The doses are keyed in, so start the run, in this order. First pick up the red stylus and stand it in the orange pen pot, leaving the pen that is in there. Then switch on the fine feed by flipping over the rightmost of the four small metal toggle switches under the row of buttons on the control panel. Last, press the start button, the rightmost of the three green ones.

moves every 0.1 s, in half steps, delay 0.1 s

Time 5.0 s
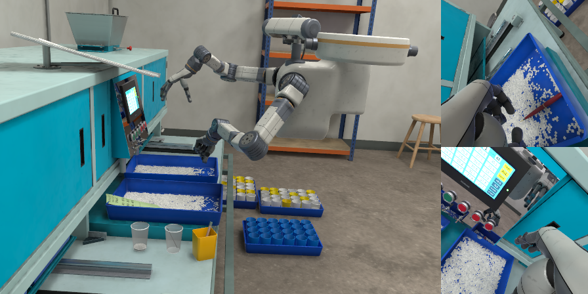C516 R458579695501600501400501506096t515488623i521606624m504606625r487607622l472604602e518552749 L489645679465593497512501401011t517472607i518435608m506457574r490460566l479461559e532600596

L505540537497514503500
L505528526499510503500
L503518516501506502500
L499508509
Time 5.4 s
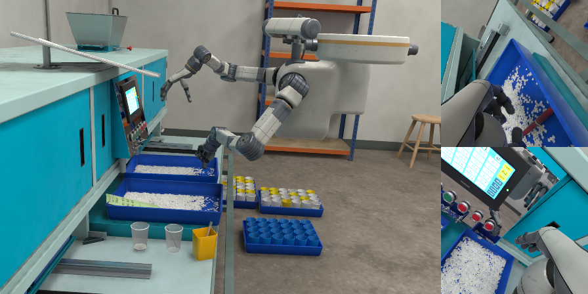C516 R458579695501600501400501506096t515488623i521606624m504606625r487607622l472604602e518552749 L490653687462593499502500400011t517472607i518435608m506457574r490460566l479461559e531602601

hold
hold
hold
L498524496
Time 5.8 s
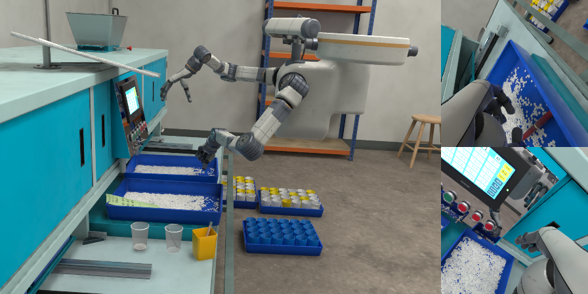C516 R458579695501600500400501506096t515488623i521606624m504606625r487607622l472604602e518552749 L489654687462593500501500400011t517472607i518435608m506457574r490460566l479461559e531602602

L498546496500502500500
L498552496
L497548499
L497540499
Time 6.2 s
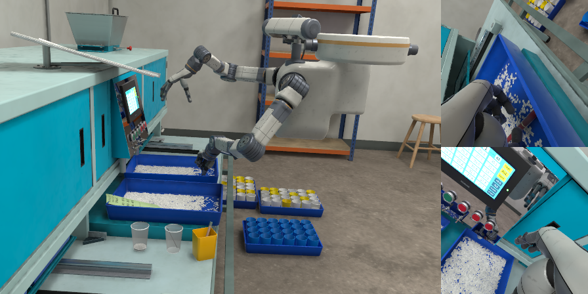C516 R458579695501600500400501506096t515488623i521606624m504606625r487607622l472604602e518552749 L489664687462593500500500400011t517472607i518435608m506457574r490460566l479461559e532604603

L500528500
L502522499
L502516499
hold
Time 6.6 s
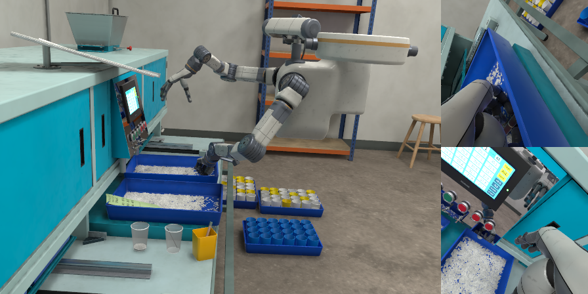C516 R459579695501600501400501506096t515488623i521606624m504606625r487607622l472604602e518552749 L489668687462592500500501400011t517472606i518435607m506457574r490460566l479461559e533605605

Li499499501
hold
Li499498501
hold
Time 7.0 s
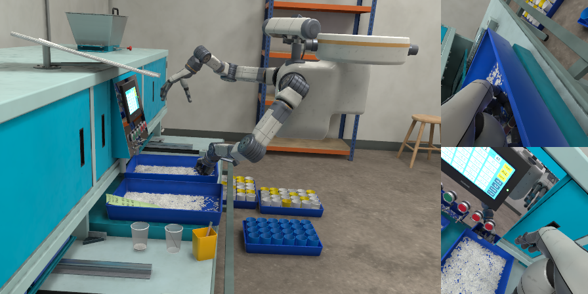C516 R459579695501600500400501506096t515488623i521606624m504606625r487607622l472604602e518552749 L489668687462592501500501400010t517471606i518435607m506457574r490460566l479461559e533605605

hold
hold
hold
Li499498502
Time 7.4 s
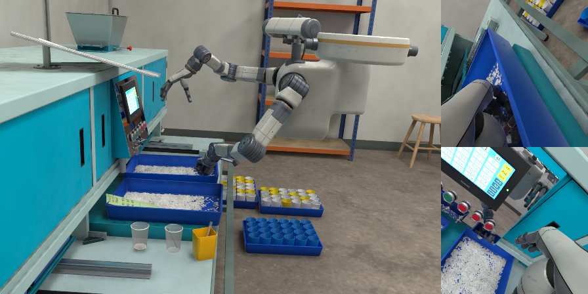C516 R459579695501600500400501506096t515488623i521606624m504606625r487607622l472604602e518552749 L489668687462592501500501400010t517471606i518435607m506457574r490460566l479461559e533605605

Lt501496500i500503501
Li500504501
Lt500496500i500505500
L500506496497500499500i501505500
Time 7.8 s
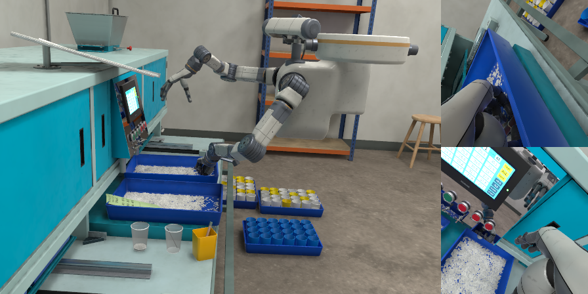C516 R459579695501600500400501506096t515488623i521606624m504606625r487607622l472604602e518552749 L489668687462592501500501400005t518468606i518438607m506457574r490460566l479461559e533605605

Lt500498500i501504501
Li500504501
Lt500498500i500504501
Lt500501500i499500500
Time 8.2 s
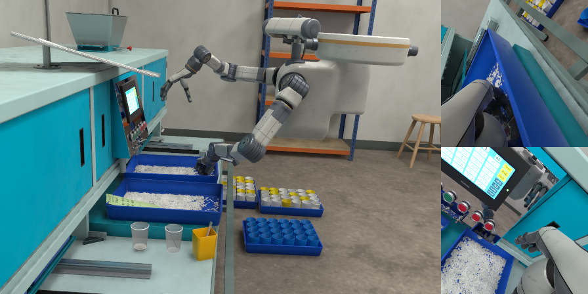C516 R459579695501600500400501506096t515488623i521606624m504606625r487607622l472604602e518552749 L489668687462593500500501400001t517466606i518443607m506457574r490460566l479461559e533605605

Lt500499499i500501499m500500498r500500498l500500499
Lt501498499i501502499m500500497r500500497l500500497
Lt501497499m500500497r500500497l501500497
L501500497i501503500m500500497r500500497
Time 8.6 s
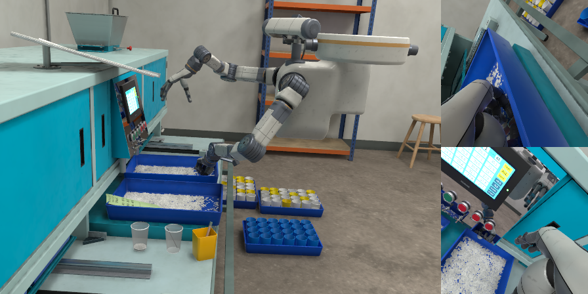C516 R459579695501600500400501506096t515488623i521606624m504606625r487607622l472604602e518552749 L489668687462593500500500400001t518466606i519443607m507457571r490460563l479461557e533605605

L501494497t500497499m500500497r500500497l501499498
L499488498i500503499m500500497r500500497l500500498
L498480501m500500497l500500498
L500472500i500502499m500499498r500499499l500499499
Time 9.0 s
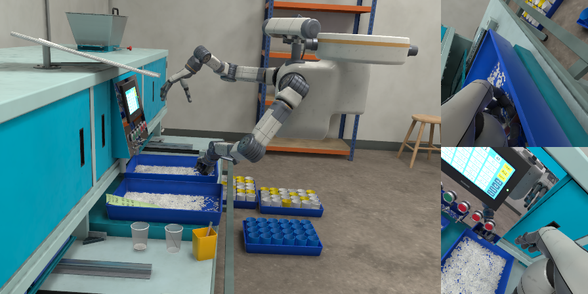C516 R458579695501600500400501506096t515488623i521606624m504606625r487607622l472604602e518552749 L489666687462593500500500400001t517466606i519443607m507457567r490460560l479460554e532604604

L499464498t500498499
L498454501m500500501
L498448501l500500501
L498454501
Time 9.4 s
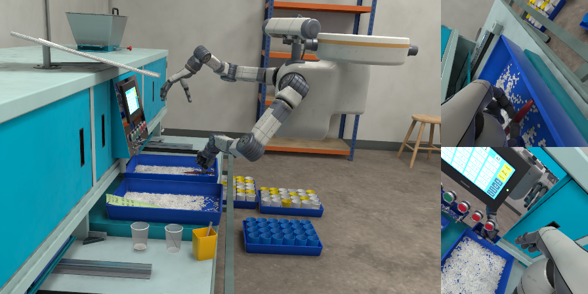C516 R458579695501600500400501506096t515488623i521606624m504606625r487607622l472604602e518552749 L489656687462593500500500400001t517466606i519443607m507456567r490459560l479459554e531602602

L500464500
L500480500
L500494500
hold
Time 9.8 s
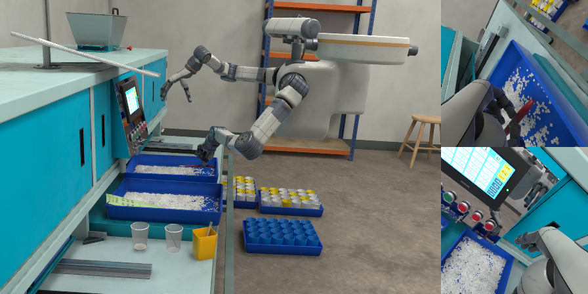C516 R458579695501600500400501506096t515488623i521606624m504606625r487607622l472604602e518552749 L489652687462593500500500400001t517466606i519443607m507456568r490459560l478459555e530601601

hold
L503496486504492500500
L505494470508484499500
L506492458512478497500
L508492453514474498500
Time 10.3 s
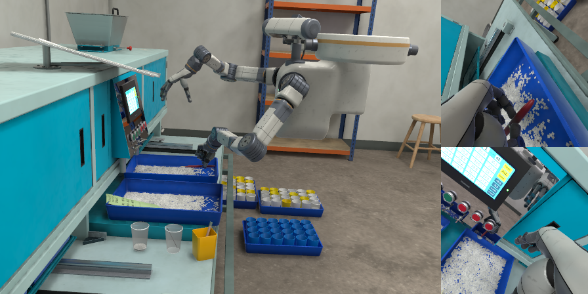C516 R458579695501600500400501506096t515488623i521606624m504606625r487607622l472604602e518552749 L490650681463593501511505401001t517466606i519443607m507456568r490459560l478459555e534602595

L512490445514470498500
L512488441514468498500
L511488439517466499500
L512490441517466499500
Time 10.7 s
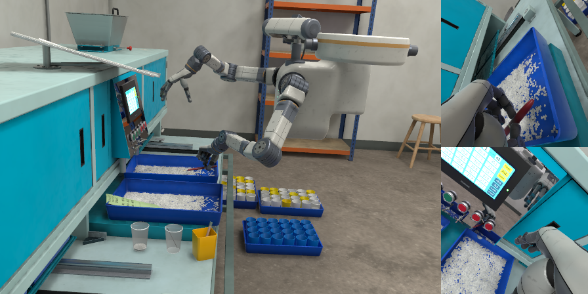C516 R458579695501600500400501506096t515488623i521606624m504606625r487607622l472604602e518552749 L492648669464593504534517407001t517466606i519443607m507456568r490459560l478459555e548603584

L511490439516466497500t501498499
L511488439516466497500t501497499i500503499r500499500l500500499
L512488441516466497500m500500499r500499499
L514488440515466500500t500496499i500504498m500500498
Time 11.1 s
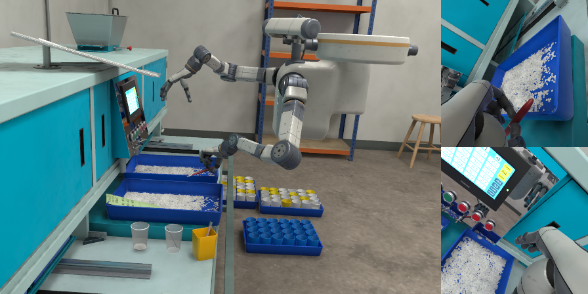C516 R458579695501600500400501506096t515488623i521606624m504606625r487607622l472604602e518552749 L495645656464593507556528422001t518466606i519444608m507456567r490459560l478459554e563601577

L511490439515466500500i501504498m500499498r499499498l501500499
L511490439516466497500m500499498e565484484
L513490438516466497500l500499499e566482487
L514488440516466497500
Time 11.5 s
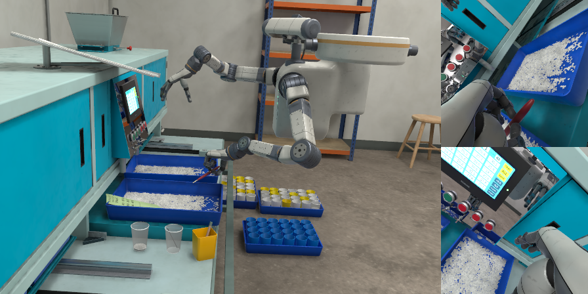C516 R458579695501600500400501506096t515488623i521606624m504606625r487607622l472604602e518552749 L497642643463592510574536443001t518465606i519444608m507455565r490458558l478459553e578597573

L513488443516466497500
L512490441516464497500
L511490439516466497500
L512488441514466498500
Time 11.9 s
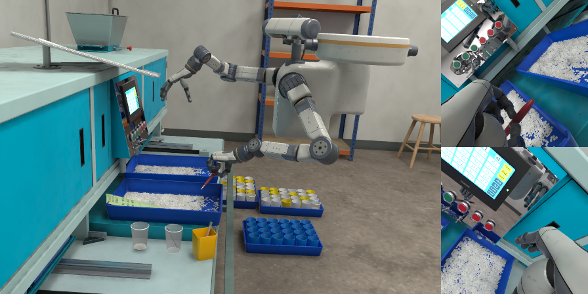C516 R458579695501600500400501506096t515488623i521606624m504606625r487607622l472604602e518552749 L500640630462591513586540469001t518465607i519444608m507455565r490458558l478459553e593594575

L514486440515466500500
L514488440517466499500
L512488441516466497500
L512486441516466497500
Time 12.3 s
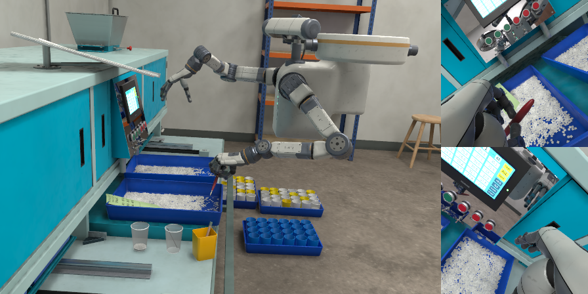C516 R458579695501600500400501506096t515488623i521606624m504606625r487607622l472604602e518552749 L503637617459590514591542498001t518465606i519444608m507455565r490458558l478459553e606591580

L512488441516466497500t500498499i500502499m500501501l501501500
L512488441516466497500i500503499m500501502r500501501l501501501
L513488443516466497500r500501502
L513488443517466499500m500500502
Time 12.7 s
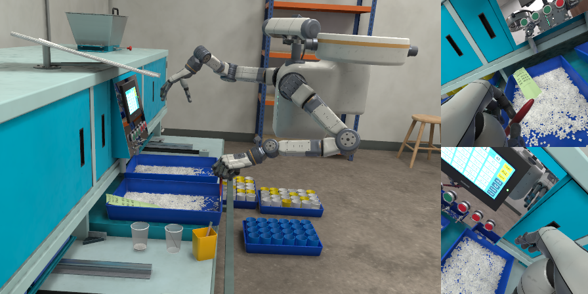C516 R458579695501600500400501506096t515488623i521606624m504606625r487607622l472604602e518552749 L505634604457589515589538526001t517466607i519444608m507456566r490459559l478460553e613589586

L512490441517464499500l500500501e521494524
L513490438516464497500e517496519
L513490438514466498500e513498516
L512490441516466497500e509502516
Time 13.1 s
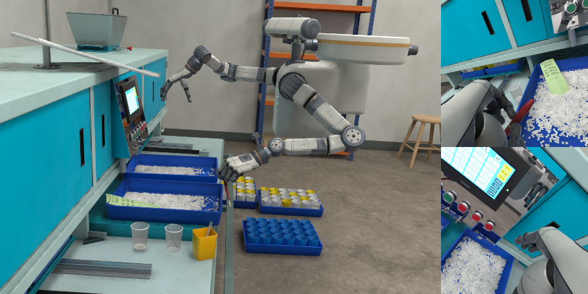C516 R458579695501600500400501506096t515488623i521606624m504606625r487607622l472604602e518552749 L508631590454587515578532553001t517466607i519444608m507456567r490459560l478460554e617588591

L513492443516466497500e506504515
L512494441517466499500
L512496441517466499500
L512498441516466497500
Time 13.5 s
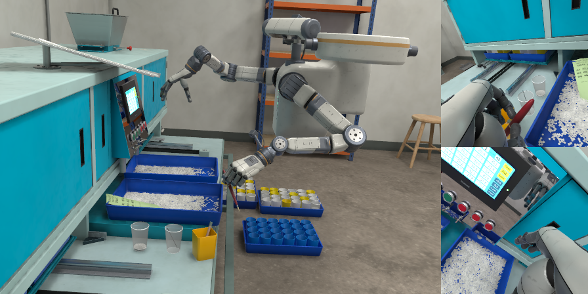C516 R458579695501600500400501506096t515488623i521606624m504606625r487607622l472604602e518552749 L511630577451586515562522575001t517466607i519444608m507456567r490459560l478460554e618589593

L512500441516466497500
L512502441516466497500
L513504443514466498500
L512502445514468498500e487512495
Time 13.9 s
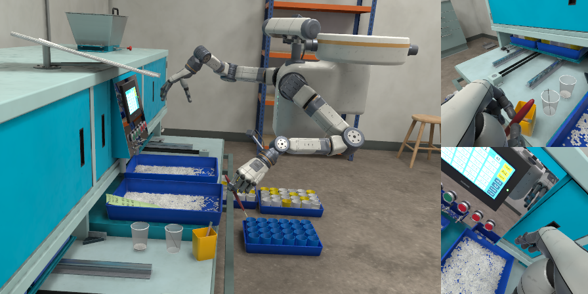C516 R458579695501600500400501506096t515488623i521606624m504606625r487607622l472604602e518552749 L513630564449585513541511590001t517466607i519444608m507456567r490459560l478460554e616592594

L509502455513474499500e487506490
L507500465511480500500
L506500474508484499500
L504500483504490498500
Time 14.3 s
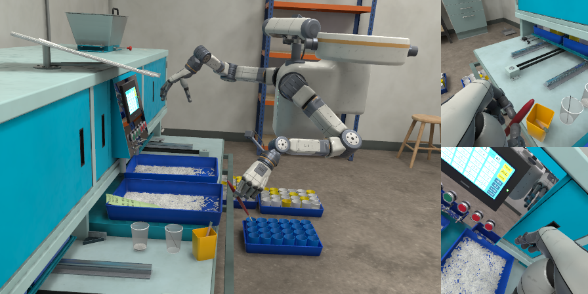C516 R458579695501600500400501506096t515488623i521606624m504606625r487607622l472604602e518552749 L515631556448584512526502596001t517466607i519444608m507456567r490459560l478460554e614593592

L501502491
L500500496500498500500
L500500500
hold
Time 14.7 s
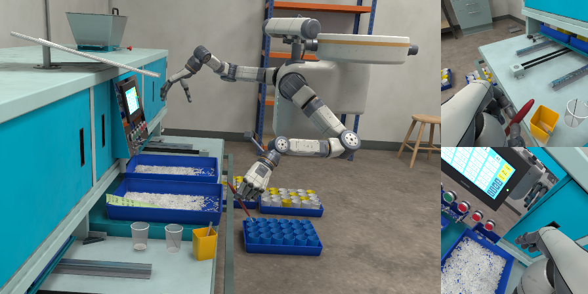C516 R458579695501600500400501506096t515488623i521606624m504606625r487607622l472604602e518552749 L515631555448584512524501597001t517466607i519444608m507456567r490459560l478460554e613594592

hold
hold
L492498497502500510500
L484498494504500520500
L479498491505500528500
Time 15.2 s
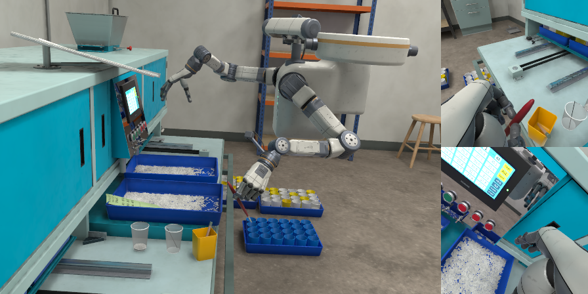C516 R458579695501600500400501506096t515488623i521606624m504606625r487607622l472604602e518552749 L513631554442580513524502597001t517466607i519444608m507456567r490459560l478460554e613595593

L476496490506502534500
L475496491507500536500
L475496491507500536500
L472498490507500536500
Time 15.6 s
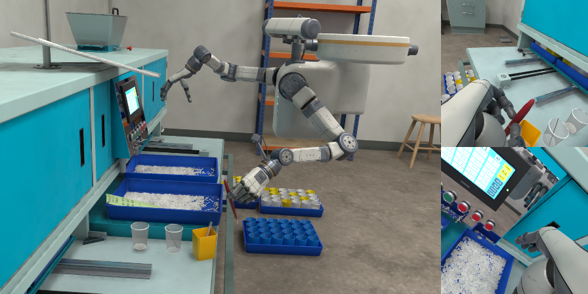C516 R458579695501600500400501506096t515488623i521606624m504606625r487607622l472604602e518552749 L507629553423561517524503597001t517466607i519444608m507456567r490459560l478460554e612598597

L472498490507500536500
L467500490505500533500
L467504488504500524500
L467514490502500514500
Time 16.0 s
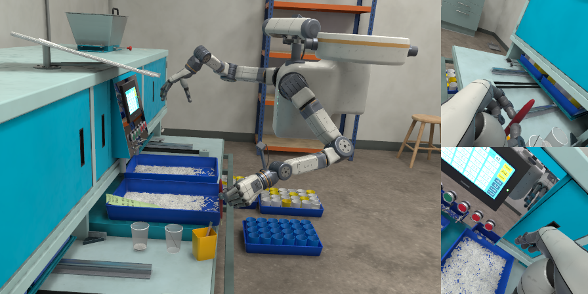C516 R458579695501600500400501506096t515488623i521606624m504606625r487607622l472604602e518552749 L499628550411541519523505597001t517466607i519444608m507456567r490459560l478460554e607601596

L473524492501500508500
L482538494
L492550497
L497556499
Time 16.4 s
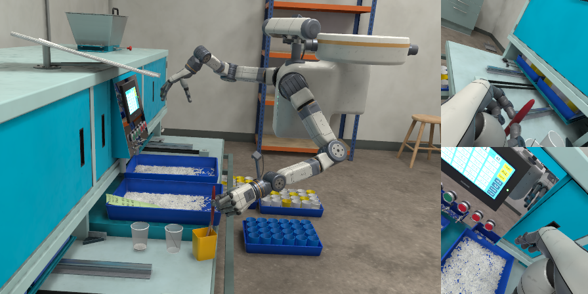C516 R458579695501600500400501506096t515488623i521606624m504606625r487607622l472604602e518552749 L495636549409537519523505597001t517466607i519444608m507456567r490459560l478460554e602604594

L500558500
L502560499
L500558500
L500550500
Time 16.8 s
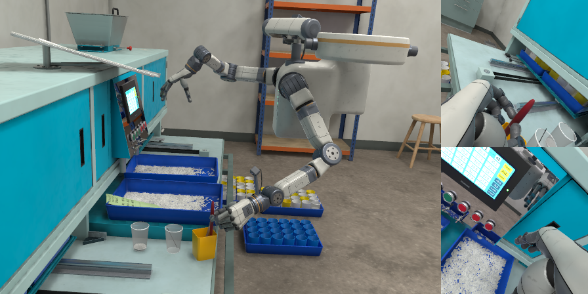C516 R458579695501600500400501506096t515488623i521606624m504606625r487607622l472604602e518552749 L495649549409537519523505597001t517466607i519444608m507456567r490459560l478460554e597606593

L500540500
L500524500
L500514500
L500506500
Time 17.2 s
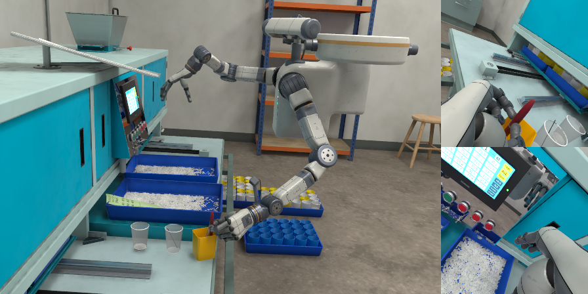C516 R458579695501600500400501506096t515488623i521606624m504606625r487607622l472604602e518552749 L495655549409537519523505597001t517466607i519444608m507456567r490459560l478460554e594607593

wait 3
Li500502499
Lt500499500i500501500
Lt500501500i500499500
Lt500504501i500497500
Lt500506501i499495500
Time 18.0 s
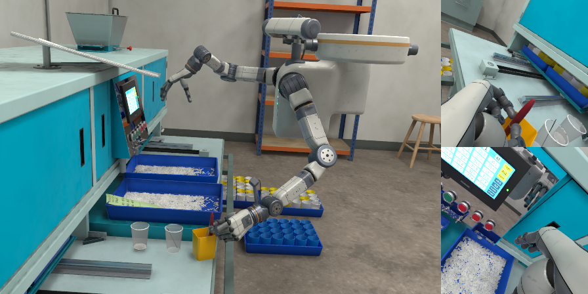C516 R458579695501600500400501506096t515488623i521606624m504606625r487607622l472604602e518552749 L495655549409538519523505597003t518467607i518442608m507456568r490459560l478460554e594607593

Lt500509500i499489500m500500502r500500502l500500502
Lt500504499i499492500m500500505r500500503
Lm500500505r500499503
L502498499m500500504r500500502l500500502
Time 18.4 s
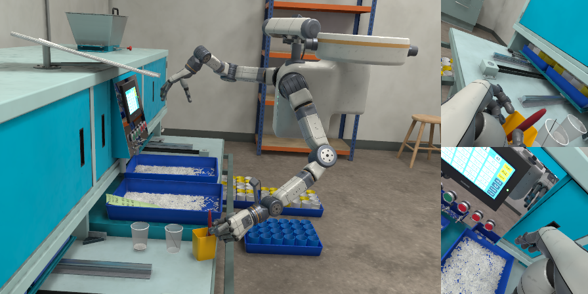C516 R458579695501600500400501506096t515488623i521606624m504606625r487607622l472604602e518552749 L495655549409538519523505597014t517474607i517433608m507456572r490458563l478460556e594607593

L516488496r500500502
L532476493
L547464489r500500501l501500501
L555458487r500501501
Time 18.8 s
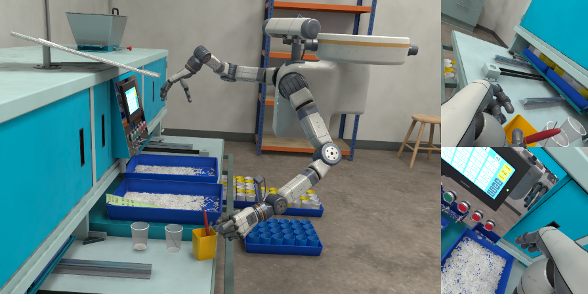C516 R458579695501600500400501506096t515488623i521606624m504606625r487607622l472604602e518552749 L501651547409538519523505597014t518474606i517433608m507456574r490458564l478460558e601603592

L555458487
L552462489r500501501l500501501
L539470490
L524480494
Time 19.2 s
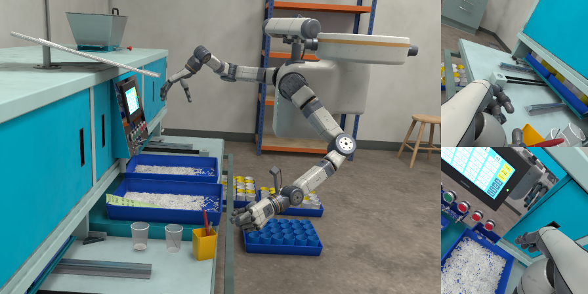C516 R458579695501600500400501506096t515488623i521606624m504606625r487607622l472604602e518552749 L512643545409538519523505597014t518474606i517433608m507456574r490460566l478461559e611595591

L510490498l501500500
hold
hold
L500502500
Li500499500
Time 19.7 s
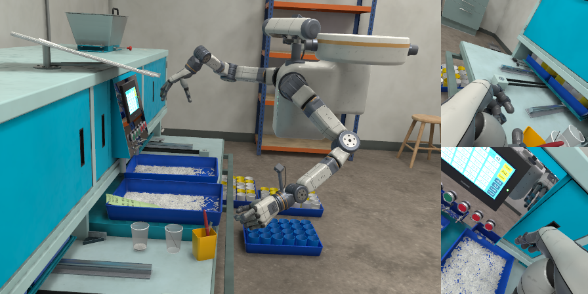C516 R458579695501600500400501506096t515488623i521606624m504606625r487607622l472604602e518552749 L514642544409538519523505597014t518474606i517433608m507456574r490460566l479461559e612594590

Lt513493503i499492503m499500506r500500502
L500500500t534478500i500466509m498490532r500500517l500501506
Lt545459490i502443501m497447551r497473548l496493529
Lt534447475i508441486m498403527r493422545l487459544
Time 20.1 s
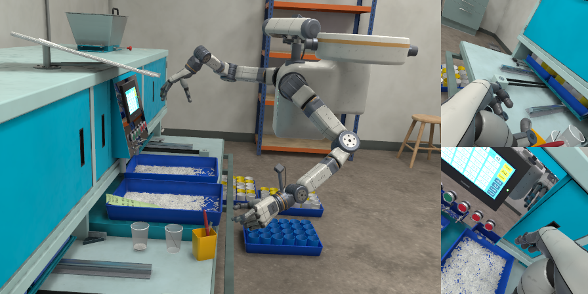C516 R458579695501600500400501506096t515488623i521606624m504606625r487607622l472604602e518552749 L514642545409538519523505597018t552453608i517396617m504442612r489458591l481461571e612594590

Lt508446467i509461481m500405491r493403513l479424521
Lt490461474i507485489r496427482l484430496
Lt487480485i503497496m501489492r500478488l496464486
Lt493495498i502503502m500509507r501498498l501488491
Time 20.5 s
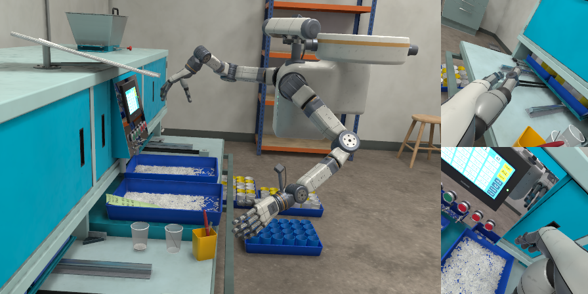C516 R458579695501600500400501506096t515488623i521606624m504606625r487607622l472604602e518552749 L514642544409538519523505597028t560397573i526360600m504350605r483361603l459384591e612594590

Lt496508511i502509508m500550522r501522513l502503503
Lt491516518i502521517m501594498r504574509l507542515
Lt481521517i502524517m501591456r507596470l515577494
Lt480517513m500552442r506567444l516569461
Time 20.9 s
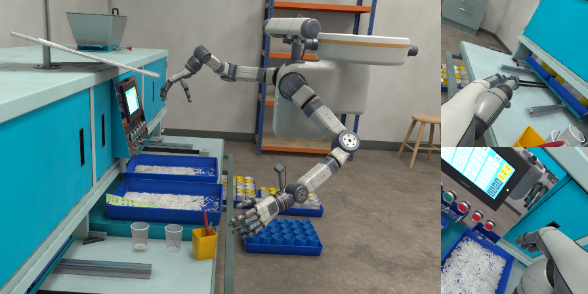C516 R458579695501600500400501506096t515488623i521606624m504606625r487607622l472604602e518552749 L514642545409538519523505597000t547412591i529379616m505448605r487441611l462432604e612594590

Lt487509503m500513464r503523452l516531452
Lt493502499i500505503m500501489l505504475
Lt498502500m500500493r500500494l500499491
L499500503498502501500i500503501m500499495r500499495l500499496
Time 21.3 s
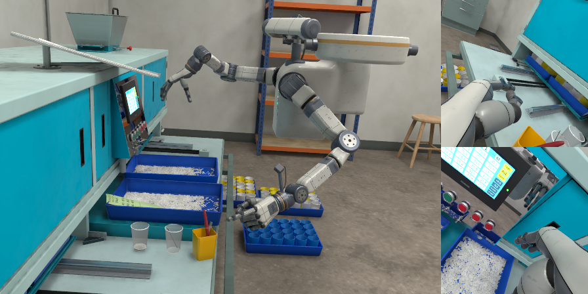C516 R458579695501600500400501506096t515488623i521606624m504606625r487607622l472604602e518552749 L514642545409538519523505597000t533420594i529389621m505460567r490463563l478463557e612594590

L490498522492506501500t500502501
L477496544486508502500l500500499
L466496564479510502500
L460496575476514504500
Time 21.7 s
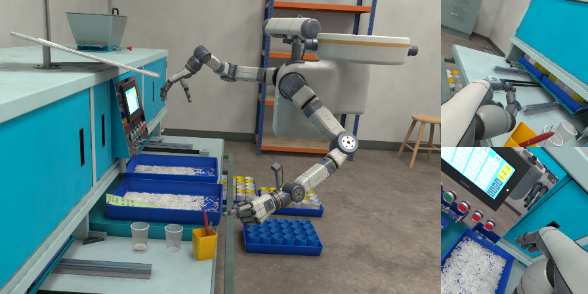C516 R458579695501600501400501506096t515488623i521606624m504606625r487607622l472604602e518552749 L509641553410538520528515595000t533422595i529390621m505460564r490462559l478462554e612597596

L455494584472516505500
L451492590469518504500
L451492590469518504500
L449494591469518504500
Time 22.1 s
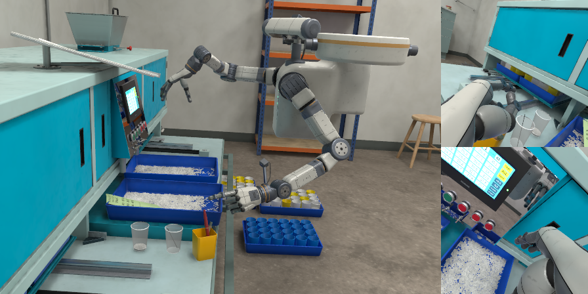C516 R458579695501600501400501506096t515488623i521606624m504606625r487607622l472604602e518552749 L499639572411540522538537585000t533422595i529390621m505460564r490462559l478462554e608604605

L449494589469516504500
L448492587470516506500
L445492586472518505500e466526532
L443494587471518504500e463524531
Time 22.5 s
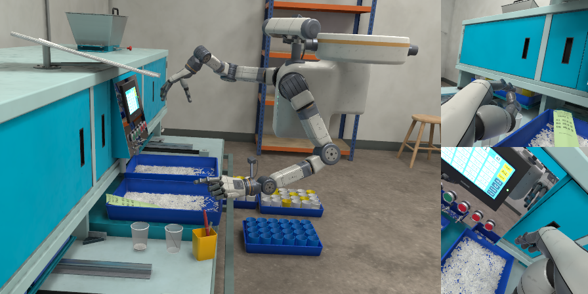C516 R458579695501600501400501506096t515488623i521606624m504606625r487607622l472604602e518552749 L487637592412542523546556569000t533422595i529390621m505460564r490462559l478462554e601610613

L445494586471516504500e463520524
L445494586472516505500
L445494586472516505500
L445492586471516504500
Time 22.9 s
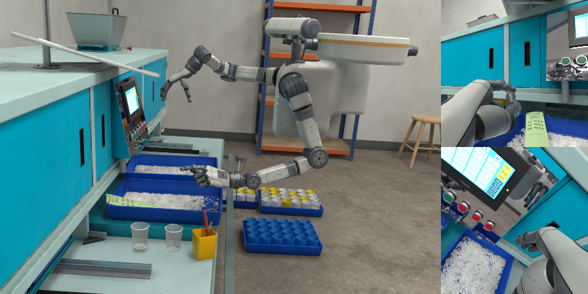C516 R458579695501600501400501506096t515488623i521606624m504606625r487607622l472604602e518552749 L475636611414544524550572549000t533422595i529390621m505460564r490462559l478462554e592615619

L444492584471516504500
L443494585472518505500
L440494584472516505500
L439492582473516503500
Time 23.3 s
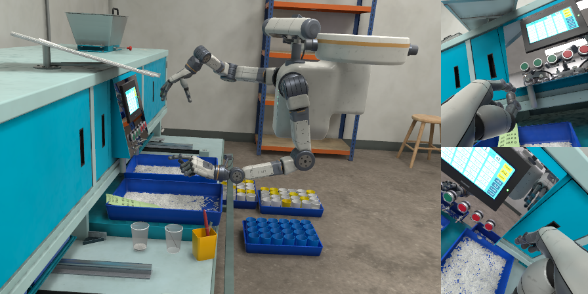C516 R458579695501600501400501506096t515488623i521606624m504606625r487607622l472604602e518552749 L462634630415547524552582525000t533422595i529390621m505460564r490462559l478462554e581618622

L441492581473516503500e438506502
L440494580474514505500e435504501
L448496567477512503500e441502505
L458496555481512501500e452498505
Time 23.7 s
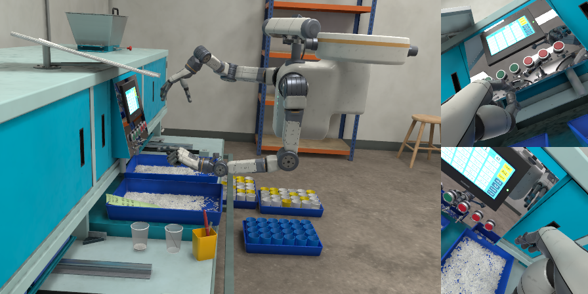C516 R458579695501600501400501506096t515488623i521606624m504606625r487607622l472604602e518552749 L450633646416549523551586503000t533422595i529390621m505460564r490462559l478462554e567619624

L471496540487508501500e464496502
L482496525492504501500
L492498512
L497500503
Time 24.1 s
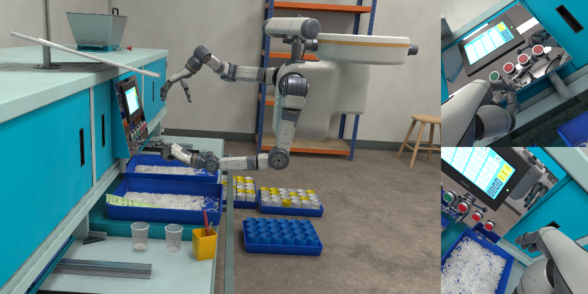C516 R458579695501600500400501506096t515488623i521606624m504606625r487607622l472604602e518552749 L445632653416550522550586495000t533422595i529390621m505460564r490462559l478462554e562618625

hold
hold
L481496510
L462494523
L462494518e458492505
